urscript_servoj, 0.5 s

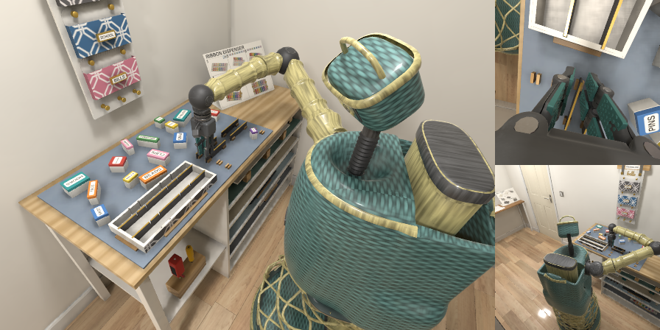R joints 121 58 72 127 108 87 -9, 568 -220 91, 0 1 -100, 97 -26 0, 20. Torso joints 437. Base. Camera 195 574 768, 18 -73 -66, -96 -27 3
servoj([2.1102, 1.0121, 1.2564, 2.2089, 1.8860, 1.5214, -0.1604])
rq_move(209)
set_torso([0.437])
set_base([0.000, 0.000, 0.0000])

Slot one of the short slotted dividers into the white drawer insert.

servoj([2.1355, 1.1548, 1.2252, 2.2161, 1.8537, 1.5827, -0.2826])
set_base([0.000, 0.000, 0.0001])
